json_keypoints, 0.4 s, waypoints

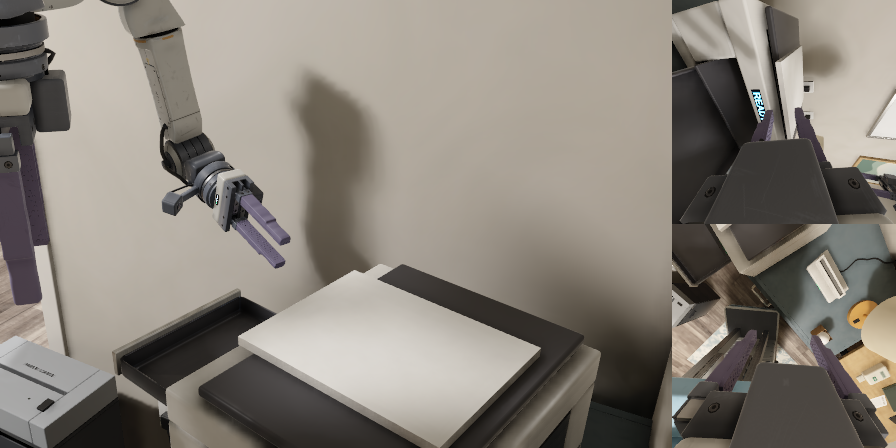R 524 -313 425, 0 0 -100, 0 -100 0, 80. L 788 27 230, 37 -88 -28, 12 -26 96, 31. Camera 597 -822 673, 28 86 -42, 95 -30 2
{"right": {"points": [524.1, -313.6, 545.1, 524.3, -263.2, 425.3, 524.2, -363.2, 424.9]}, "left": {"points": [743.1, 132.9, 263.9, 791.1, 20.4, 254.3, 785.0, 33.5, 205.5]}}

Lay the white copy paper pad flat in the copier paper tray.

{"right": {"points": [524.0, -313.6, 545.0, 524.2, -263.3, 425.1, 524.1, -363.3, 424.9]}, "left": {"points": [752.9, 100.4, 199.0, 817.7, -0.5, 224.7, 817.8, -0.6, 173.8]}}
